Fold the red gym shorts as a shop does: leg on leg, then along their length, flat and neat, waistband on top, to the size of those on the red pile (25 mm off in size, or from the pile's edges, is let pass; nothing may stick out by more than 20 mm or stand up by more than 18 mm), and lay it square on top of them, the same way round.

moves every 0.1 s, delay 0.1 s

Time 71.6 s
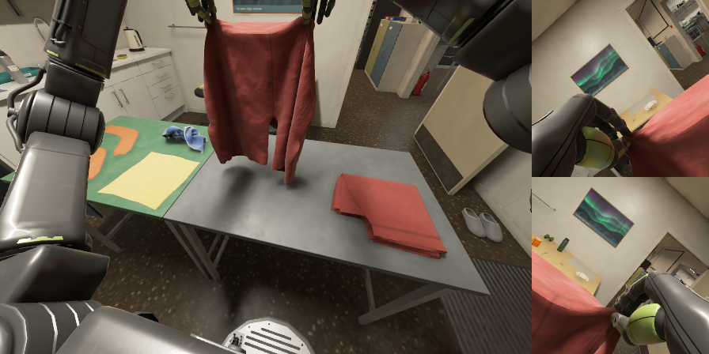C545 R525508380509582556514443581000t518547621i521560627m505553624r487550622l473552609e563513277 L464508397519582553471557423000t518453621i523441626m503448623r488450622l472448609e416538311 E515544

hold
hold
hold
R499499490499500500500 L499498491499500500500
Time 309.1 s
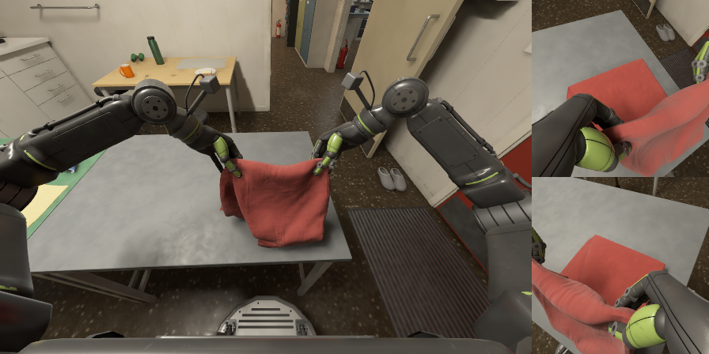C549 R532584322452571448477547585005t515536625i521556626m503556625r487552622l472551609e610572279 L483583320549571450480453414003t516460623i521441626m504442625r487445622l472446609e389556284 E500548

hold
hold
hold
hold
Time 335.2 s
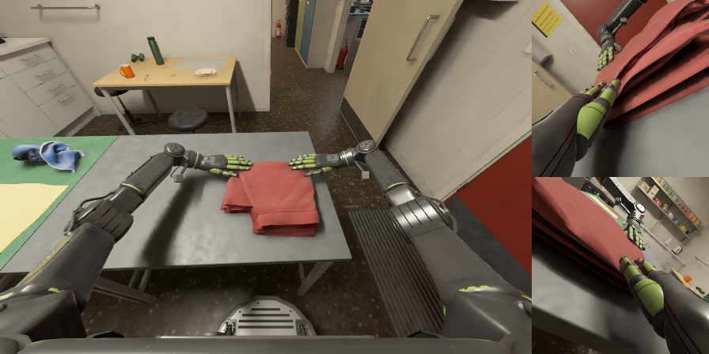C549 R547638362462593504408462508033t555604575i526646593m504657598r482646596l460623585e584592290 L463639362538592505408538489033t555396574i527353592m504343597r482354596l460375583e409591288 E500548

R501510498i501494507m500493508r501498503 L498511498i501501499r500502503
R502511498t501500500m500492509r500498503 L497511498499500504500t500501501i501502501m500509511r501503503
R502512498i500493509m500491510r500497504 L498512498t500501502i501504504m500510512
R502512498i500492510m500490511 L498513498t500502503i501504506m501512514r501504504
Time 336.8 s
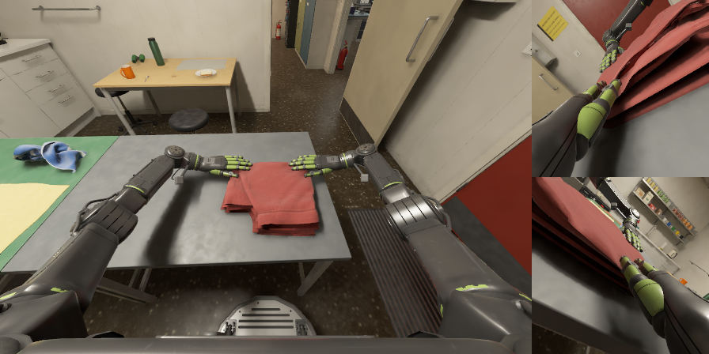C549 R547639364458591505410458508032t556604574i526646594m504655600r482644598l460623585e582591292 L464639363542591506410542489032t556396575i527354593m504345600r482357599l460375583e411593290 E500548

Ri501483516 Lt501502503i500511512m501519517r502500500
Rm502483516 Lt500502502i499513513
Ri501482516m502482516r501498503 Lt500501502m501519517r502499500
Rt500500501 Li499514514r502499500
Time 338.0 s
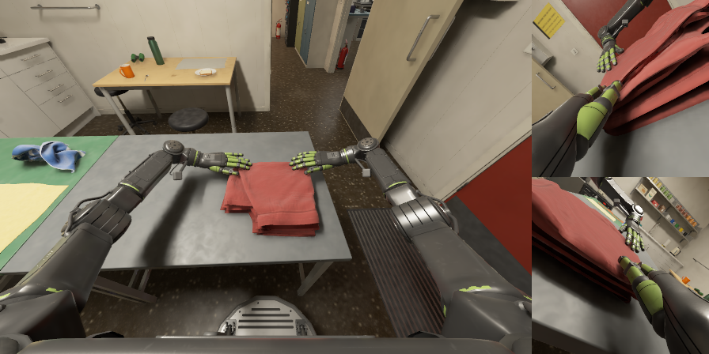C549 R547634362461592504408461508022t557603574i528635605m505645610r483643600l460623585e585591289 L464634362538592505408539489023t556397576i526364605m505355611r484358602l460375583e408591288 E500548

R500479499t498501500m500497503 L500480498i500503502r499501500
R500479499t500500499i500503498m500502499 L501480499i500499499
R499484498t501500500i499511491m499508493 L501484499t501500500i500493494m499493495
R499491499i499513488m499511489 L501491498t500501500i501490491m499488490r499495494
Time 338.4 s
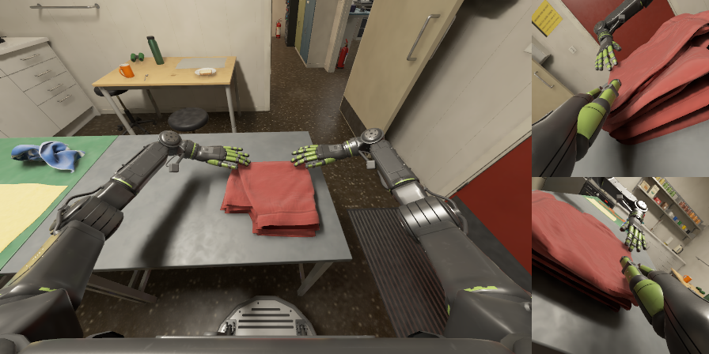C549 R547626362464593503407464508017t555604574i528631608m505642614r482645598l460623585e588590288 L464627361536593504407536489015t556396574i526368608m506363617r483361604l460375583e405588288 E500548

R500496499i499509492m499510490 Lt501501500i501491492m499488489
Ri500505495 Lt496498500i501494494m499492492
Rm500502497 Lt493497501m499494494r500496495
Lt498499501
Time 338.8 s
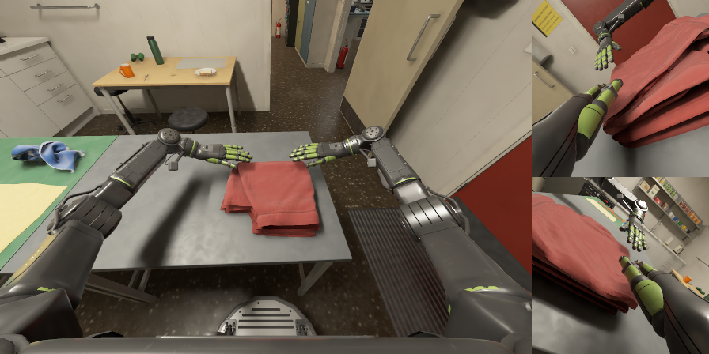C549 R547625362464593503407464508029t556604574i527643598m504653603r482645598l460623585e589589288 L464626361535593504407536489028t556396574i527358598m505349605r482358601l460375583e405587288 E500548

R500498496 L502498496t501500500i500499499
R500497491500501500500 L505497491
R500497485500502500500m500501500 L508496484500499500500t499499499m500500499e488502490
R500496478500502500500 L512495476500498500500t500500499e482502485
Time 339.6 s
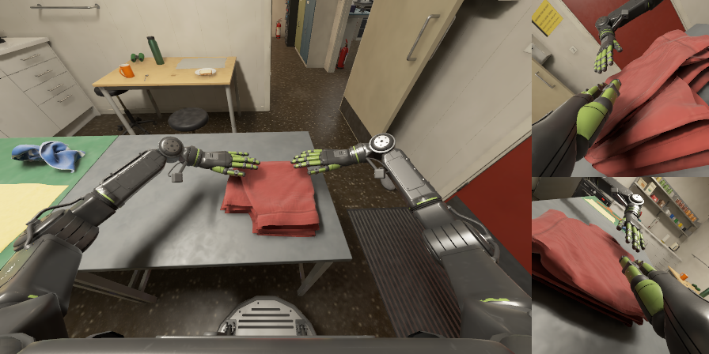C549 R547623349465593505408464513030t556604574i527643597m504654602r482645598l460623585e599595276 L472623347535594506408535485030t556396574i527356597m504346601r483358601l460375583e395588280 E500548

R500496473500503500500 L516496472500497500500
R500497472499503500500m500500499 L515496472500497500500
R500497472499503501500 L514496470500497499500r500501500
R500497473500503501500m500500501 L514497470500497499500m500500499r500497496
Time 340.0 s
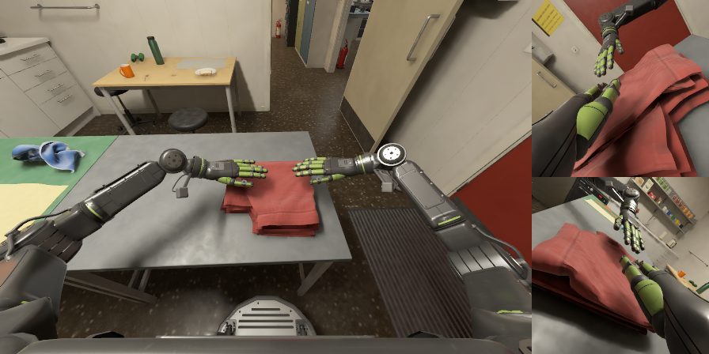C549 R546621337465593506408464517029t556604574i527643597m504653601r482645598l460623585e608597265 L479621335535593508409536481030t556396574i527356597m504346602r483358601l460375583e390589274 E500548

R500497472500504500500 L513497471500497500500m500500499
R500498470500504500500 L511498470500496500500e490494491
R500500470500503500500 L510499469
R500502469500502500500m500500499 L508501468500499499500
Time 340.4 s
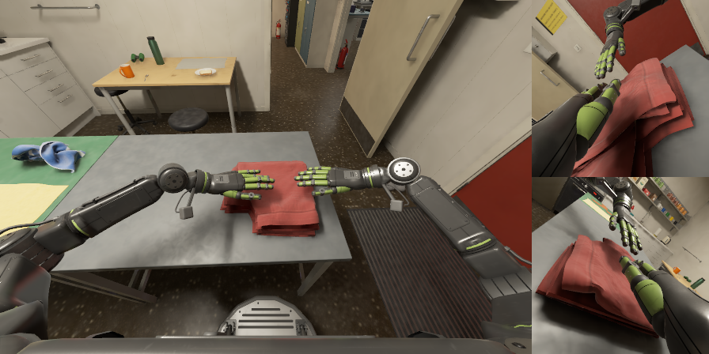C549 R546621325465593509409464522030t556604574i527643597m504654602r482645598l460623585e615596253 L484621322534593510410536476030t556396574i527356597m504346601r483358601l460375583e385587269 E500548

R500505470 L506505469m500500501
R500510471m500500499 L505510471
R500512476e509491480 L504512477
R500511485 L502511485m500501500
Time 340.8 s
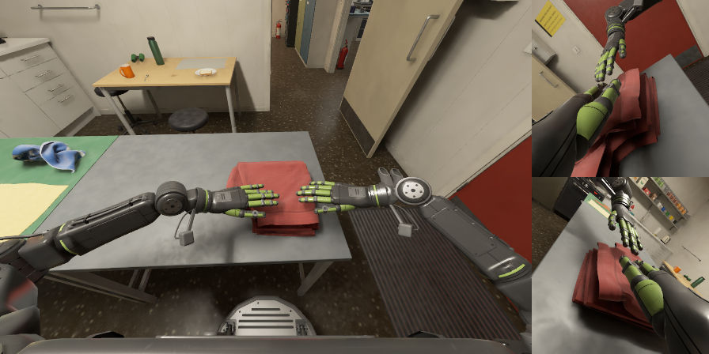C549 R546624312465593509410464523029t556604574i527643597m504653601r482645598l460623585e621593242 L487624310535593510410536475030t556396574i527356597m504346602r483358601l460375583e382588264 E500548

R500508493 L500508494m500499499
Lm500500499
hold
L500499499
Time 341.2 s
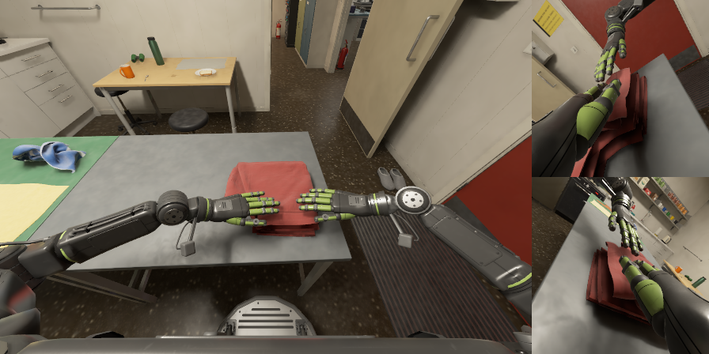C549 R546627309465593509410464523029t556604574i527643597m504653601r482645598l460623585e622592238 L487627307535593510410536475030t556396574i527356597m504346602r483358601l460375583e382589262 E500548

hold
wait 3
L499500500r500501500
R499500500 Lr499497496
hold
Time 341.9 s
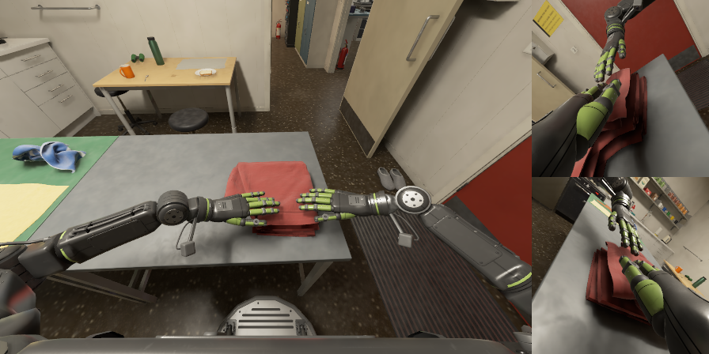C549 R546627310465593509410464523029t556604574i527643597m504653601r482645598l460623585e622592238 L487627307535593510410536475030t556396574i527356597m504347602r483359602l460375583e382589262 E500548

R500499500 L500499500
hold
Lr500497496
R500501498 L499501499
R499502495 L499503498
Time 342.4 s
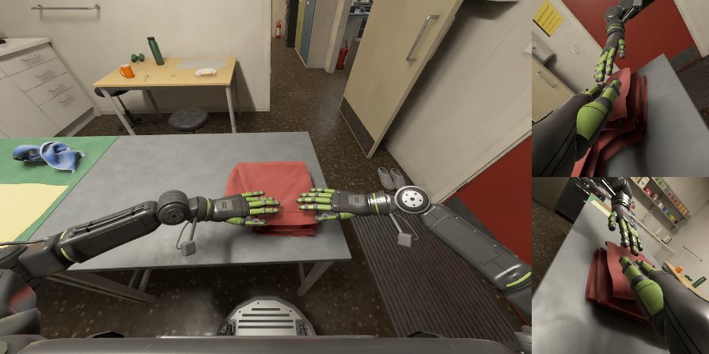C549 R546627310465593509410464523029t556604574i527643597m504653601r482645598l460623585e622592239 L487627307535593510410536475030t556396574i527356597m504347602r482358601l460375583e382589262 E500548

R499503493 L499505496500499501500
R500505491 L500506495
R499505492 L500505495
R499503495 L500503497
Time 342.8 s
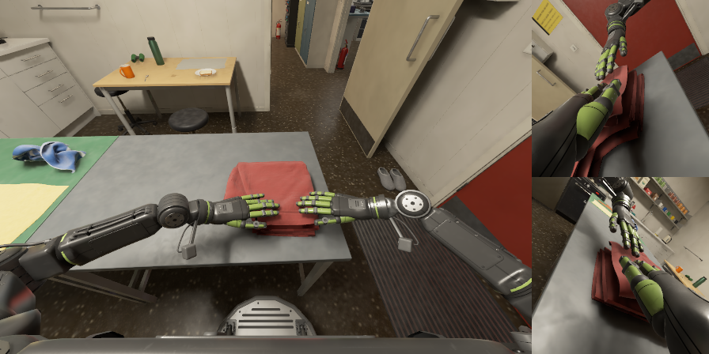C549 R546629307465593509410464523029t556604574i527643597m504653601r482645598l460623585e623592236 L487630306534593510410536474030t556396574i527356597m504347602r483358601l460375583e382590261 E500548

L499502499
hold
hold
hold
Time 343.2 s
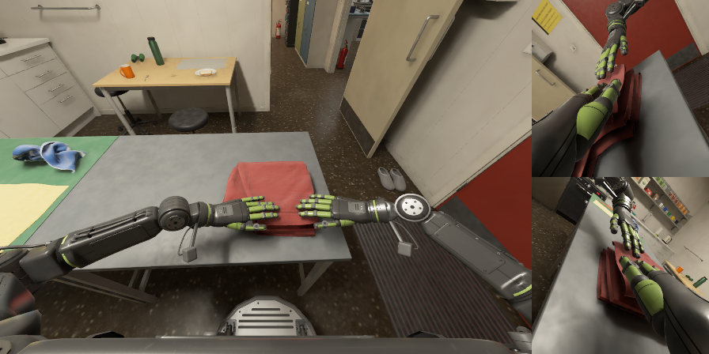C549 R546630306465593509410464523029t556604574i527643597m504653601r482645598l460623585e623592235 L487631305534593510410536474030t556396574i527356597m504347601r483358601l460375583e382591261 E500548

hold
R500501499 L500501499
R500504499 L499504499
R500506499 L499506499
R501506499 L499506500
R501506499 L499506500
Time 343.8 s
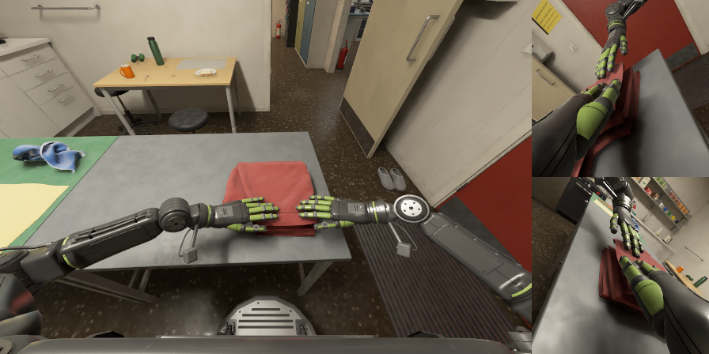C549 R546632306465593509410464523029t556604574i527643597m504653601r482645598l460623585e622592235 L487633305534593510410536474030t556396574i527356597m504347601r483358601l460375583e382591260 E500548

R500506500 L498506499
R500506500 L498506499
R500506499 L499506499
R500506499 L499506499m500500501r500497496
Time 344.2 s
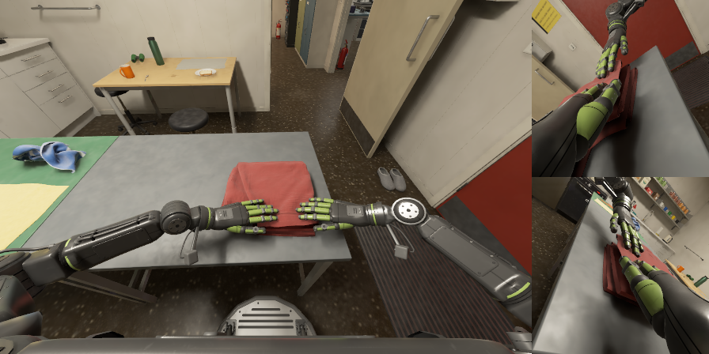C549 R546635306465593509410464523029t556604574i527643597m504653601r482645598l460623585e622594235 L486635305534593510410536474030t556396574i527356597m504347601r483358601l460375583e382592260 E500548

R501506499m500500501 L499507499r500500499
R501505499 L498507499i500501501r500500499
R501506500 L498508499m500502502r500500498
R501507500m500498502 L498509499i499502502r500500498
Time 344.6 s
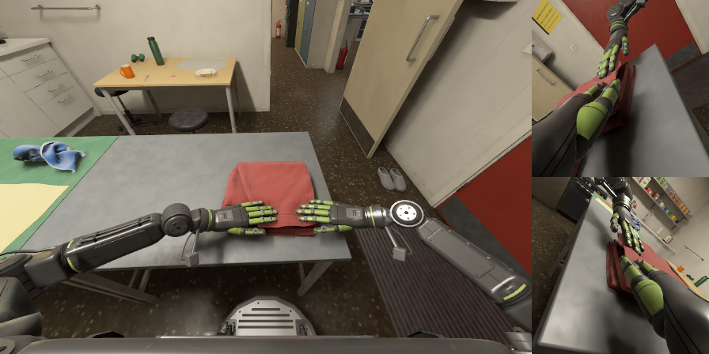C549 R547637306465593509410464523031t556604574i527644596m504655600r482645597l460623585e621595234 L486637305535593511411537475031t556396574i527355595m504345601r483357600l460375583e382592259 E500548

R501507499499500499500m500497503 L498509499i499503503r500499497
R501508499m500496504 L498510499m500503504r500499496
R501509500i500496505m500495506r500497502l500499501 L498511499i500504505m501504505r500499495
R501509500i500495506m500494507r500496503 L498510500i500505506m501506506r500499495l500501501
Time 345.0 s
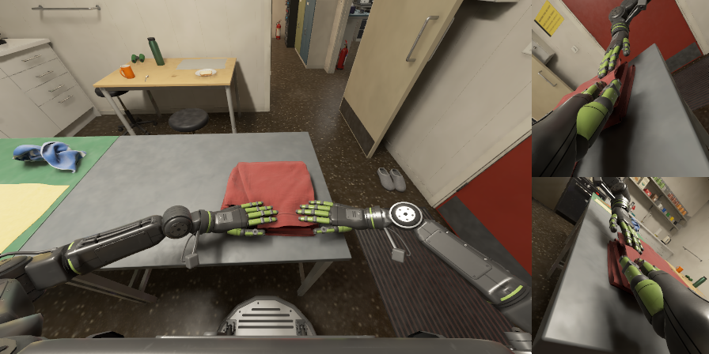C549 R547639306463593510410462523033t556604574i527646593m504657598r482647595l460624584e621596234 L486639305537592512411538475033t556396574i527354593m504343598r482353595l460375583e382593259 E500548

R502510499i500494507m500493508r500496504 L497510500i500507508m501507508
R502510499i500493508m500492509r500496505 L497511500i500508509m501508509r500500499l500503502
R502511499m500492510r500495506l500498503 L497512499i500509510m501509510r500501503l500505504
R503512499i500492509m500491511 L497513499i500510511m501510512r500502505l500505505
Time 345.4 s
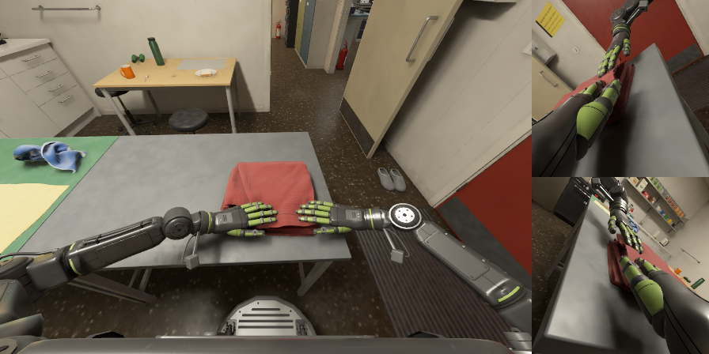C549 R547640307462592511411460522033t556604574i527647593m504657597r482647594l460624584e620597234 L486640306538592512412540475034t556396574i527353591m504342596r482352590l460375582e382593259 E500548

Ri500491510m500490512r500494507 L496513499i500511512m501511512r500503506l500505505
R503512499i500490511m500489512r500494508l501497504 L496514499i500512513m501512513r500503505l501505506
R503513499i500490511m500488512r500494508 L496515499i500512513m501512514r500504506l501506507
Ri500489512m500488513r500493508l501497503 Li500513514m501513514r500504506
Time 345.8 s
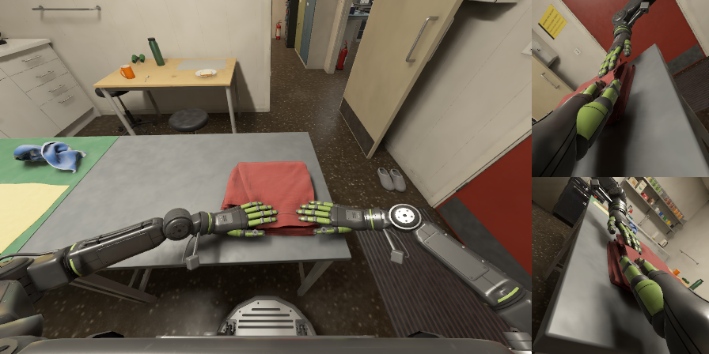C549 R547640307461591512411459522033t556604574i527646593m504657598r482647595l460624584e620598234 L487640306539591513412541475033t556396574i527353592m504343598r482353594l460376583e382594259 E500548

Rm500487513l500496503 Li500513515m501514514r500505506
Ri500488513m500487514r500492508 L495516499i500514515m502514514
Ri500488513m500486514 Lm502514514r501505506
R504514499i500487513m500486514r500492508 Li500514514
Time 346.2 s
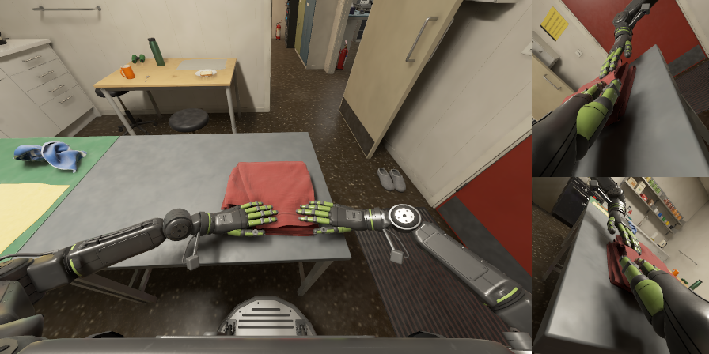C549 R547640307460591512412459522032t556604574i527646594m504656599r482646596l460622585e620598234 L487640306540591514413542476032t556396574i527354594m504345600r482354596l460378585e382594259 E500548

Ri500487513m500485515l500498503 Li500515514m502514514
Ri500486513r501492509 Li500515514l500504505
R504514498i500486514m500485515l500499502 Lm501515514
Rm500484515l500500501 Li499516515m501515514
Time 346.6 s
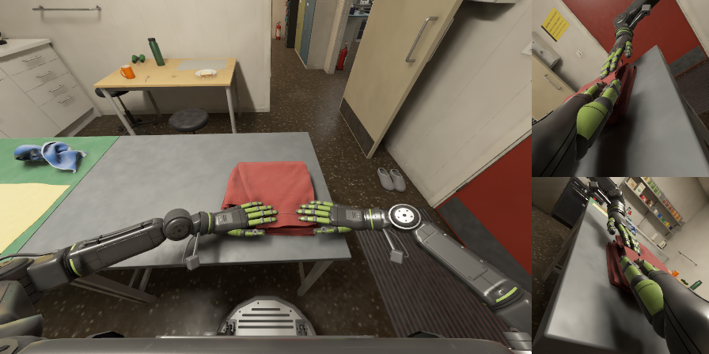C549 R546640307460591512412458522031t556604574i527645595m504655600r482645597l460622586e620598234 L487640307540590514413543476031t556396574i527355595m504346601r483355597l460378586e382594259 E500548

Ri500486514m500484515 L495517498r500504504l500503504
Lm501515514
Rm500484515l500499501 Li499516515r500504504
Ri500485514m500484515r500492508l500499500 Lm501515515l500503503
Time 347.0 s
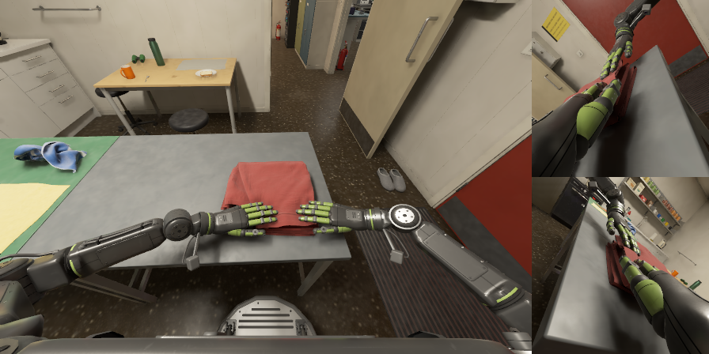C549 R546639307460591512412458522030t556604574i527644596m504654601r482645597l460622586e620598234 L487640306540590514413543475031t556396574i527355595m504346601r483355598l460378587e382594259 E500548

R504514499l500499500 L494516498i499517515r500504504
R504510499m500483516l500498501 L495513499l500504503
R504506498l500498500 L495509499i499516515m502515514l501504504
R504500499r500494506l499501496 L495503499l500500499
R504494499l499502495 L496497499r500502501l500498497
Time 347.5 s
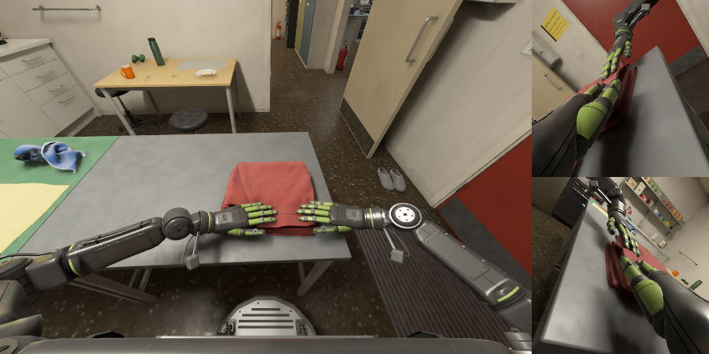C549 R546638307461591511412459522028t556604574i527642598m504652603r482643600l460620588e620597234 L487638306540591514413542476028t556396574i527358599m504348604r483357600l461381590e382593259 E500548

R503489499i500490509m500488511r500497503l500503497 L497492500i499512510m502511510r499500500l499497495
R502486500i500493506m500491507r501500500 L498488500i499509507m501508507r500497497l499497494
R500483500i500498502m500495504r500505495 L499485500i499505504m501504503l499496495
R499481500i499500500r500506494l500500501 L500482501r500498498
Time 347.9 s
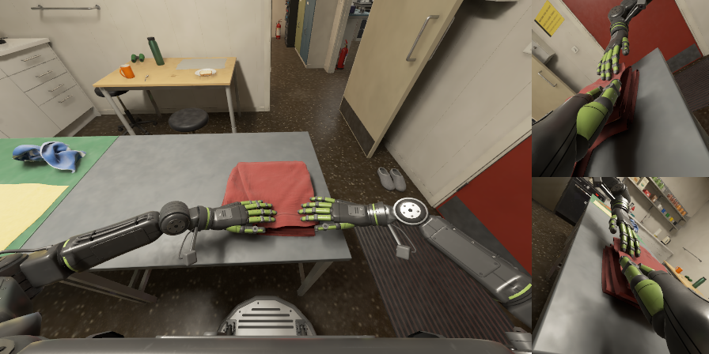C549 R547633306464593509410463523018t556604574i527632608m504642613r483638604l460623584e622593234 L486634305536593511411537475020t556396574i527367607m505356612r482358600l460380588e381591259 E500548

R499480501i499507494m500506495r499505495 L500481501i500493495m500497497
R499482500i500508493m500509492 L501482500i500489490m499491492r500499499
R499486500i500508492m500510491r500501499 L501486500i501489489m499490491
R499491500i500506494m500508492 L501492499m499492492
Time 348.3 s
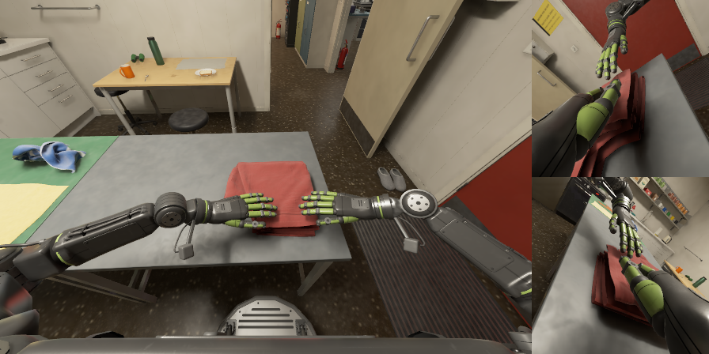C549 R547625306465593509410464523023t556604574i526638603m504645610r482645598l460623585e624590236 L486626306534593510410536474023t556397574i526363604m506354610r482356598l460377585e381589261 E500548

Ri500504496 L500496499
Li500499499
hold
hold
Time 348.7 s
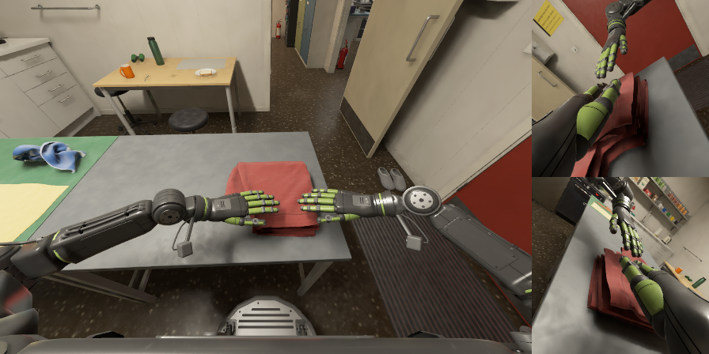C549 R546623306465593509410464523030t556604574i527644597m504653602r482645598l460623585e624589236 L486624306534593510410536474030t556396574i527356597m505346602r482355597l460377585e381588262 E500548

R506498500500501501500 L493498500500499499500
R513496501501502503500 L485495501501498498500
R520495503502504505500 L477493501502497496500
R525494505503505506500 L472491502502495495500
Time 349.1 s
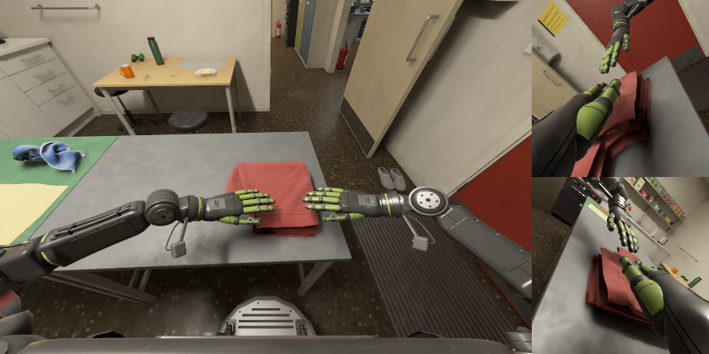C549 R550622307462592510411461525030t556604574i527644597m504653602r482645598l460623585e625588234 L482623306536593512412538473030t556396574i527356597m505346602r482355597l460377585e378586259 E500548

R527494506503505506500 L469491504502495495500
R526494507502505506500e502497488 L469491506502495495500
R525495509502505506500e500501491 L469493507502495495500
R525495511502505506500e498505493 L469493508502495495500
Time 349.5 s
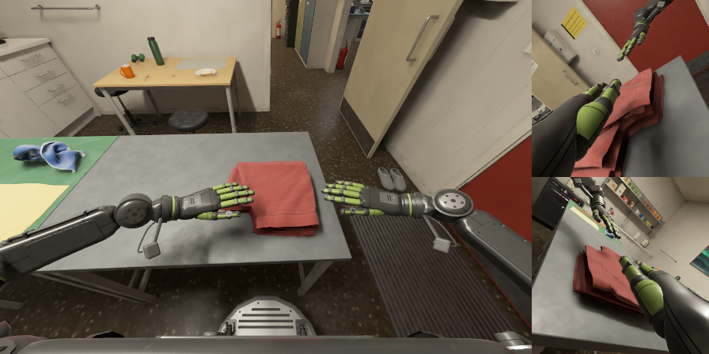C549 R562619311455588517418452530030t556604574i527644597m504653602r482645598l460623585e626585228 L469619309542589518417546467030t556396574i527356597m505346602r482355597l460377585e371577249 E500548

R523496511502505506500e496508495 L470493508502495495500
R522496512502505506500e496509497 L470493508502495495500
R522497513503505506500e495510500 L470494509503495495500
R521498513503505506500 L470495510503496494500
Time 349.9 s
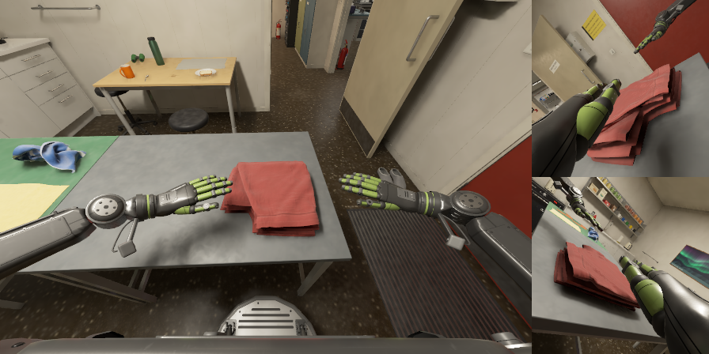C549 R572617316448582524426443534030t556604574i527644597m504653602r482645598l460623585e625589226 L456615313548585524424553463030t556396574i527356597m505346602r482355597l460377585e367570239 E500548

R520499514504506507500 L471495510504495493500
R519500515505506508500 L472496511505494492500e499501486
R519500516506506509500 L472496512506494492500e502516482
R518500517506507508500 L472496514506494492500e506528482
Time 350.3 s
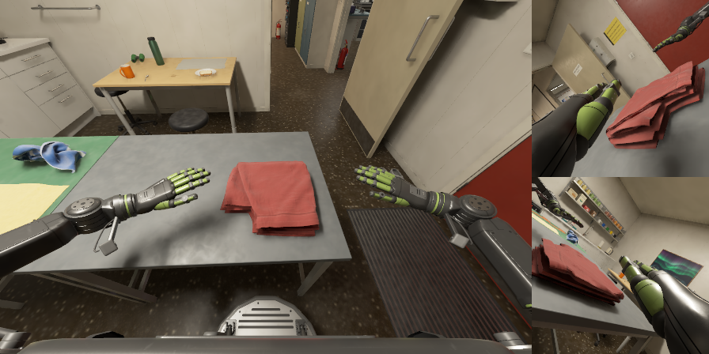C549 R581617323441573535436432536030t556604574i527644597m504653602r482645598l460623585e621595226 L443613318554577534434564461030t556396574i527356597m505346602r482355597l460377585e366568233 E500548

R516500518506507508500 L471496515507494492500e509534484
R515500520506506508500 L472497516507494492500e513539487
R515501521505506508500 L473498516506494492500e516539491
R515500522505506508500 L473497518506494492500e518538496
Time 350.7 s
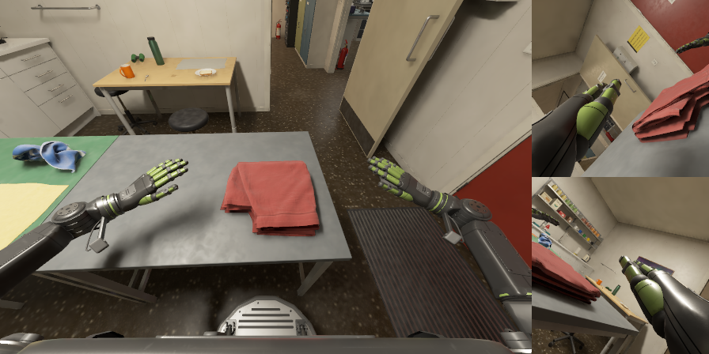C549 R588616332437561547449421535030t556604574i527644597m504653602r482645598l460623585e616603231 L430612325560566547447576462030t556396574i527356597m505346602r482355597l460377585e370583226 E500548

R514501523506506508500 L474497518506494492500e520538501
R513501524506506508500 L475498519506494492500e522536506
R512500523506506508500e481513526 L475499519506494492500e523533511
R511500522505505507500 L476499519505494493500e523529514
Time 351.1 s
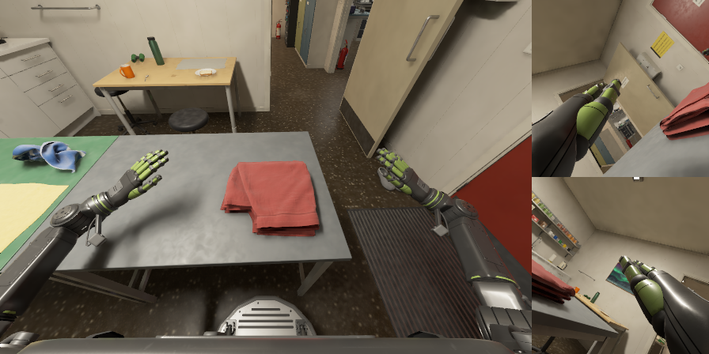C549 R595616342434549558463413531030t556604574i527644597m504653602r482645598l460623585e611608240 L419610334562553558460585465030t556396574i527356597m505346602r482355597l460377585e379599226 E500548

R507501518503504505500 L482499514504496495500e518521513
R504500511502503503500 L489499508503497497500e511512509
R502499504 L495499503e505505504
R501498500501501500500
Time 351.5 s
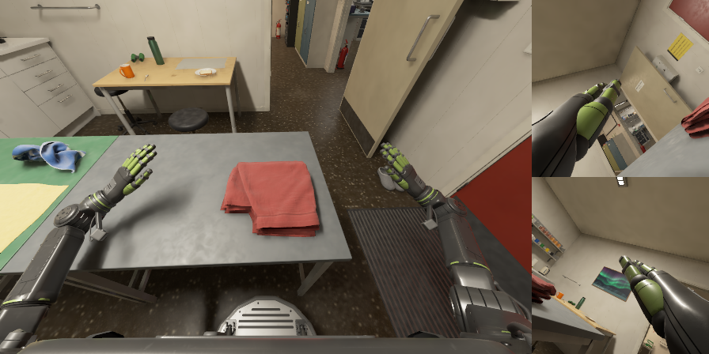C549 R598617349434541563471409529030t556604574i527644597m504653602r482645598l460623585e605610249 L412610339562545564468589468030t556396574i527356597m505346602r482355597l460377585e387609231 E500548

hold
hold
hold
Lt511507505i499505506m500503503
Lt523532521i497516516m500511510r501506506l501501502
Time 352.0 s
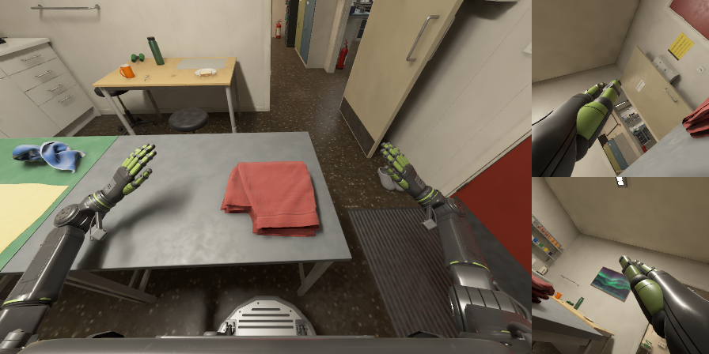C549 R598617349435541564471409529030t556604574i527644597m504653602r482645598l460623585e605610249 L412610340562545564468589468030t556397574i527357597m505346602r482355597l460377585e387609231 E500548

Lt514562538i496526521m499526518r503516514l504506507
Lt480585546i495532521m499536518r504524518l508512513
Lt442586530m500535513r504528517l509514513
Lt446557513r502520510l507509508
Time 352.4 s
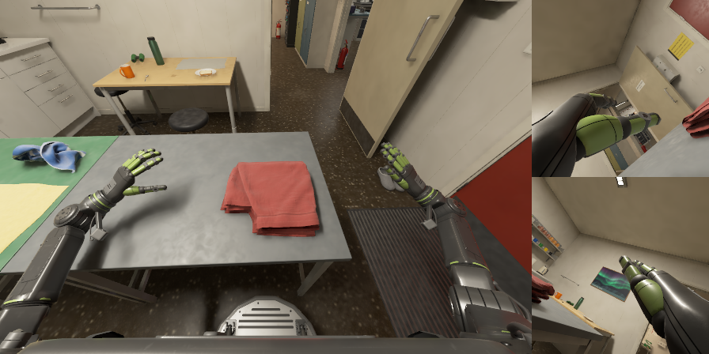C549 R598617349435541564471409529030t556604574i527644597m504653602r482645598l460623585e605610249 L412610340562545564468589468071t563468619i522386621m504379622r486375614l466385594e387609231 E500548

Lt466531499r501514505
Lt487511497l502505503
Ri500501498 Lr500503501
Rt510492504i499497504m500498502r500499500
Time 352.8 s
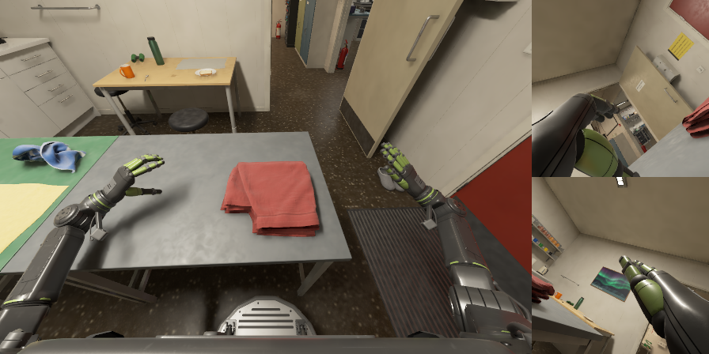C549 R598617349435541564471409529030t556604574i527644597m504653602r482645598l460623585e605610249 L412610340562545564468589468096t517512623i521394624m504393626r487393621l471397603e387609231 E500548

Rt522467521i497485515m500487511r501495505l501499502
Rt514437538i496475520m500470519r502486513l503495506
Rt480414545i496473519m500467517r504473519l507491510
Rt441414530m500468511r504468518l510485514
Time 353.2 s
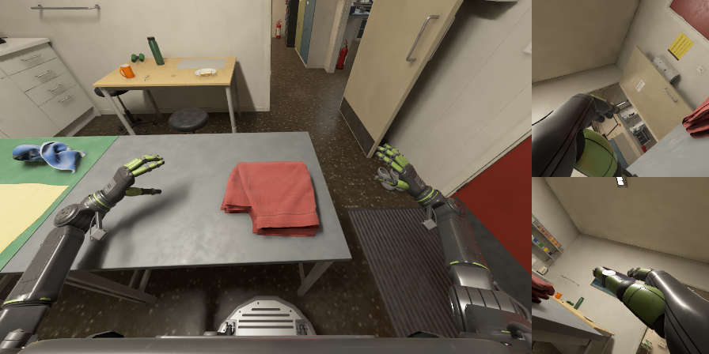C549 R598617349435541564471409529052t576561603i523625615m504632618r484636607l462620589e605610249 L412610340562545564468589468096t515512623i521394624m504393626r487393621l472399604e387609231 E500548

Rt446444513i498486507m500481505r503477511l508489509
Rt466470499
Rl502497503
R499499500500499500500t495497499i500496501m500497500r500497500l501497502
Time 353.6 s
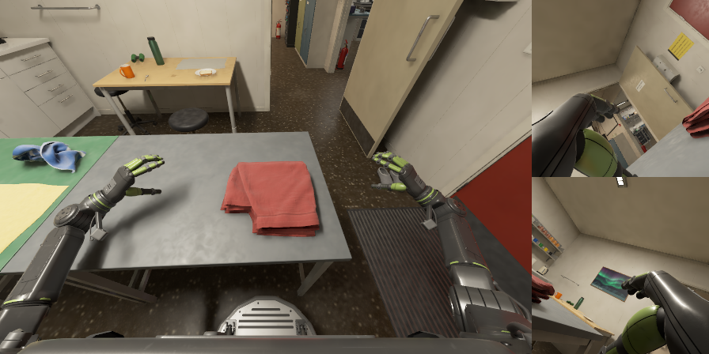C549 R598617349435541564471409529096t518490624i521607624m504607625r487608621l471607600e605610249 L412610340562545564468589468096t515512623i521394624m504393626r487393621l472399604e387609231 E500548

R496499500500497500500l501496503
R492499499500494500500r500498500
R486500499500489500500
R482499500500486500500
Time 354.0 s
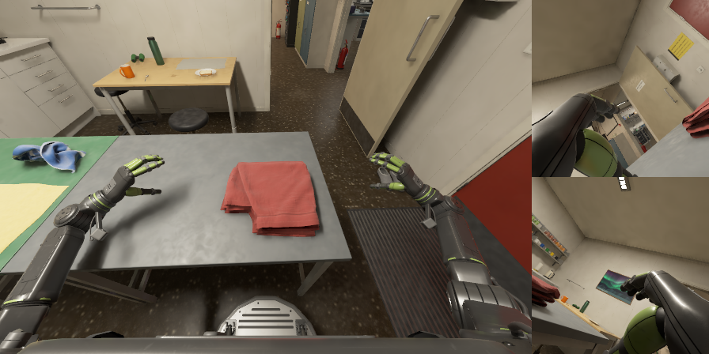C549 R595617349430541559469409526096t515489623i521604624m504605625r487605621l472603603e605610251 L412610340562545564468589468096t515512623i521394624m504393626r487393621l472399604e387609231 E500548

R481499500500486500500
R481499499500486500500
R480498499500485500500
R481498499500485500500
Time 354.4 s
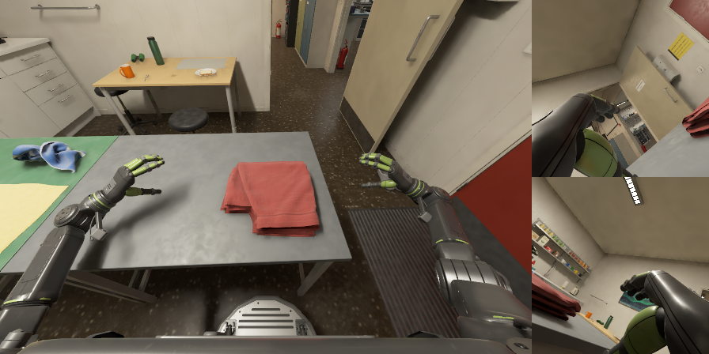C549 R586617348419541542464409519096t515489623i521604624m504605625r487605622l472603603e603606261 L412610340562545564468589468096t515512623i521394624m504393626r487393621l472399604e387609231 E500548

R486499499500489500500
R492499499500494499500
R496498499500497499500
hold
